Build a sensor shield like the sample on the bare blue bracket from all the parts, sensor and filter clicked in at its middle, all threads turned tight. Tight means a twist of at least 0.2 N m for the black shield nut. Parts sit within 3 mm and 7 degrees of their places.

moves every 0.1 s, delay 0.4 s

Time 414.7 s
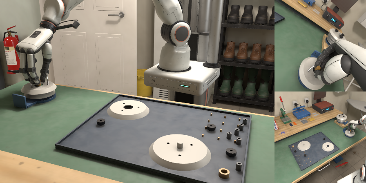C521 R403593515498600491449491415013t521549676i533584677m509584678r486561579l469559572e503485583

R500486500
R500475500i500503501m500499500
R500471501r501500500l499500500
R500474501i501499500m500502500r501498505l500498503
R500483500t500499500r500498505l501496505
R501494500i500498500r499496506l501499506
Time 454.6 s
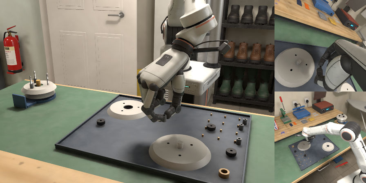C521 R510595435501600499412501452000t524550655i526579657m509564591r486559581l469559574e541487551

R458495536501516501500
R458495536501516500500
R458495536501516500500
R458495535501516501500
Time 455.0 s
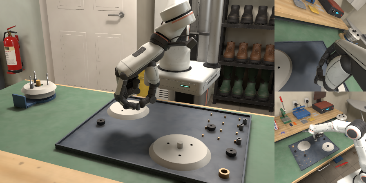C521 R492592450501600499404500473000t524550655i526579657m509564591r486559581l469559574e537484557

R458494535501516501500
R459495535502516501500
R459495536502516501500
R458495536501516501500
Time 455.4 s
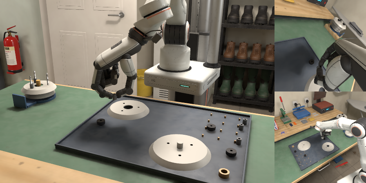C521 R474591465501600499400501497000t524550655i526579657m509564591r486559581l469559574e533482562

R458495536501516501500
R459495535501515500500
R458495535501515501500
R458495536501516501500
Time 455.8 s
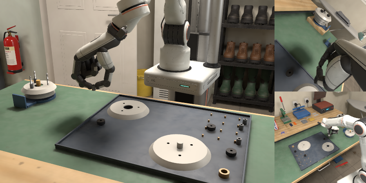C521 R456588479501600500402501520000t524550655i526579657m509564591r486559581l469559574e528482565

R459495535501516501500
R459495536501516501500
R460495535501516501500
R461495533501515501500
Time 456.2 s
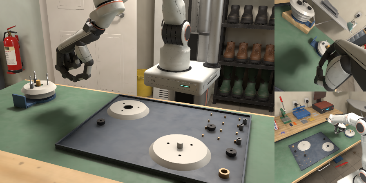C521 R439586494501600500409501542000t524550655i526579657m509564591r486559581l469559574e522483566

R468496527501512501500
R476497521500509501500
R486497513500505501500
hold
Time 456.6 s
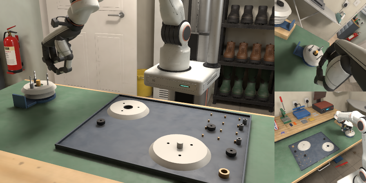C521 R421584509501600500422501562000t524550655i526579657m509564591r486559581l469559574e514486565

hold
R501500500
hold
hold
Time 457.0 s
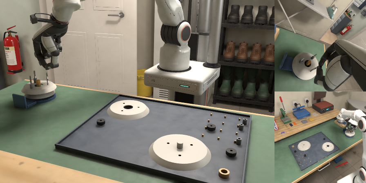C521 R412583517501600500429501571000t524550655i526579657m509564591r486559581l469559574e510487565

Rt502504498r500501500
R502499501
hold
hold
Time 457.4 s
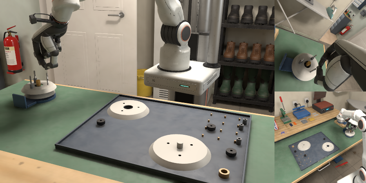C521 R412583517500600500429500571000t524550655i526579657m509564591r486559581l469559574e510487565

hold
R501500500501501500500
R500502500502501501500
R500504499502500502500
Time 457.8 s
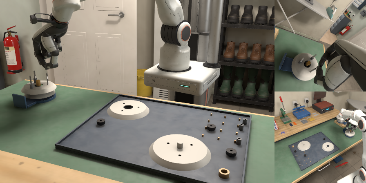C521 R412583517500600500429500571000t525550654i526579657m509564591r486560581l469559574e510487565

R500504499502500503500
R500504500502500503500
R501504500
R501504500
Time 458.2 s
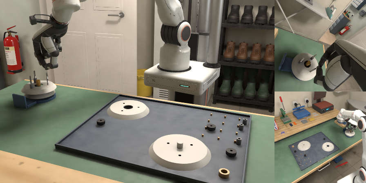C521 R412584516499600502430498571000t525550654i526579657m509564591r486560581l469559574e509488564

R500503501
R500503501
R501503501
R501503501
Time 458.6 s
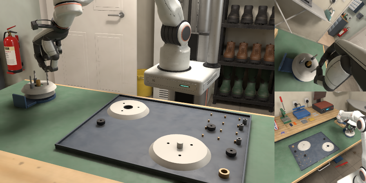C521 R412586516496600504430494571000t525550654i526579657m509564591r486560581l469559574e509489563

hold
hold
hold
R501510500
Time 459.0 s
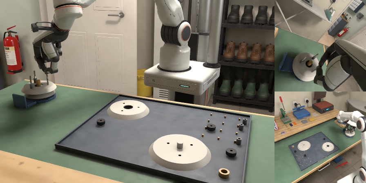C521 R412588516496600504430494571000t525550654i526579657m509564591r486560581l469559574e509489563

R501521500
R500525501
R500520501500500500500
R501512501
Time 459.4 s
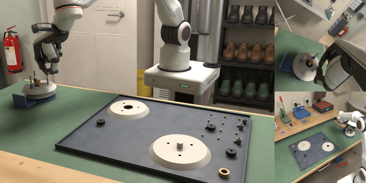C521 R411589516496600504430494571000t525550654i526579657m509564591r486560581l469559574e508489562

hold
hold
hold
hold
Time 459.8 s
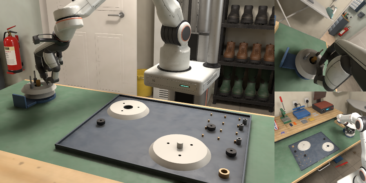C521 R411599516497600505430494571000t525550654i526579657m509564591r486560581l469559574e506492560

Rt500502500i500497499
Rt500501500i500499500
R500498501t500499500i500501500
Rt500498500i500502500
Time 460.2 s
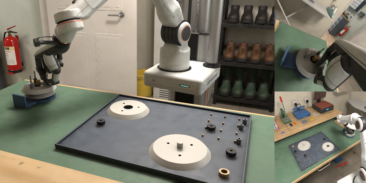C521 R412599516497600505430494571000t525550654i526579657m509564591r486560581l469559574e506492560

Rt500498499i500502499
Rt501497499i500503499
Rt500493500i499509500m500499504r500499503l500499502
Rt499488501i498513500m500499508r500496505l500500504
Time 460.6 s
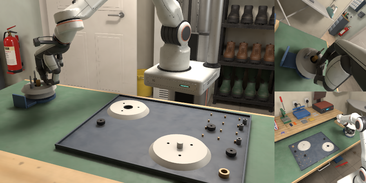C521 R411599516497600504430494571002t525549655i526580658m509564591r486560581l469559574e506492560

Rt497485504i497516500m500498510r500498509l500499505
Rt498488504i498513501m500500508r500499507l500499505
Rt499495501m500500506r500501505l500499503
Rr500500503l500500502
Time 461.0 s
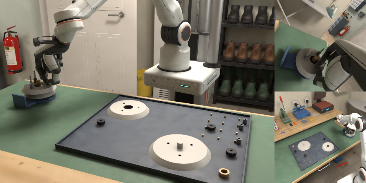C521 R411599516497600504430494571010t525544654i526587657m509563593r486559583l469558575e506492560

Rt500500499r500500503l501500502
Rm500500501l501500502
R501494501
R501483501l500499502
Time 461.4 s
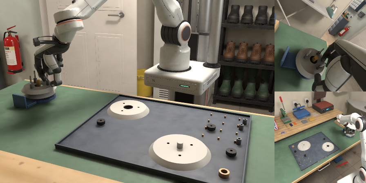C521 R411599516497600504430494571030t523531657i523602658m509562604r486557591l469557581e506492560

R501470500500499500500
R501458500500498500500
R508459496500494500500l501499501
R523475488500487500500
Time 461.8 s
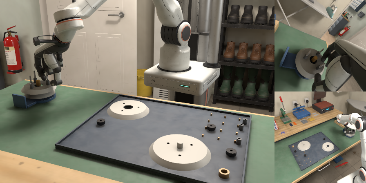C521 R411596516497600504430494571030t523531657i523602658m509562605r486557594l469557583e507491561

R537496480501480499500
R543508475500475499500
R545514475500474500500
R545516476499474500500
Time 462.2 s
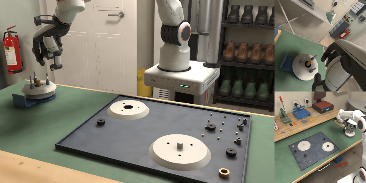C521 R416581514496600504423495563030t523531657i523603658m509562605r486557594l470555585e514485566

R544516476499474499500
R544516475499474498500
R544516475499473498500
R544516475499473499500
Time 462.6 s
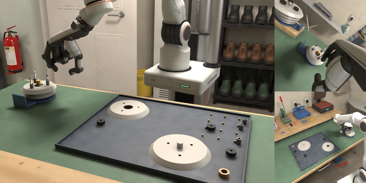C521 R434586503495600503405494529030t523531657i523603658m509562605r486557594l470555585e525480572

R543516476498474499500
R543516476498474498500
R544516475499473498500
R543515475499474498500
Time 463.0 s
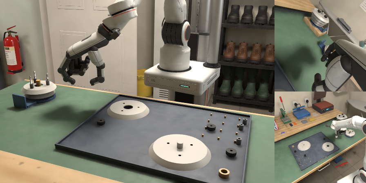C521 R453593491495600502401495490030t523531657i523603658m509562605r486557594l470555585e532477576

R538514479499477498500
R529511484498481498500
R520507489498487498500
R509503495
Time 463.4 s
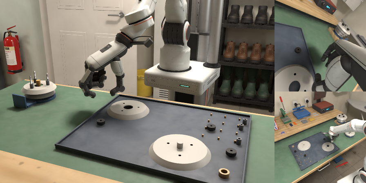C521 R472600480495600500412496452030t523531657i523603658m509562605r486557594l470555585e535476577

R502501500499499499500
hold
hold
hold
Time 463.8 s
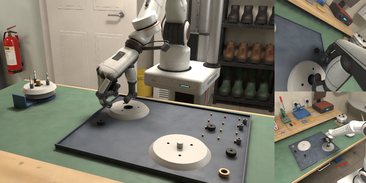C521 R481604475497600499423497436030t523531657i523603658m509562605r486557594l470555585e535477576

hold
R499500501
hold
hold
hold
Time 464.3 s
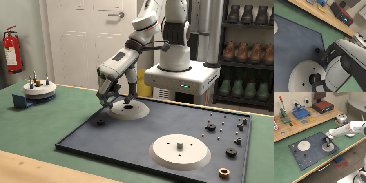C521 R481604475497600498423497436030t523531657i523603658m509562605r486557594l470555585e535477577

R500500501
R500502500
R500504500
R500505501
R500505501
R500505501
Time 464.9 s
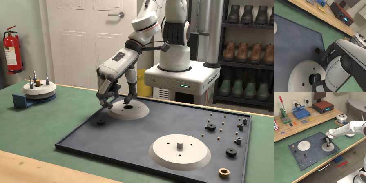C521 R481604475497600498423497436030t523531657i523603658m509562605r486557594l470555585e535477576

R500505501
R500505501
R500505501
R500505501
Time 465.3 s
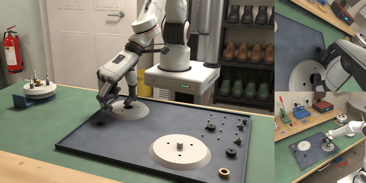C521 R481607475497600498423497436030t523531657i523603658m509562605r486557594l470555585e534477575

R500504501
R500499501
hold
hold
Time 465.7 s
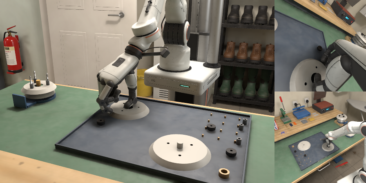C521 R481609475497600498423497436030t523531657i523603658m509562605r486557594l470555585e534478573

hold
hold
hold
Rt500503498i500497498
